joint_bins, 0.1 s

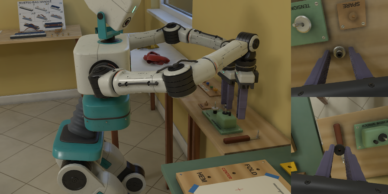R joints 106 43 -91 79 -81 102 -133, 526 -282 113, -1 0 -100, 18 98 0, 25. L joints 102 0 -107 52 110 -85 57, 566 13 20, 0 0 -100, -14 99 0, 46. Torso joints 219. Base. Camera 127 -1373 648, 5 92 -38, 100 -7 -3

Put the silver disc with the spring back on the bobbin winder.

128 128 128 128 128 128 128 0 128 128 128 128 128 128 128 92 128 128 128 128
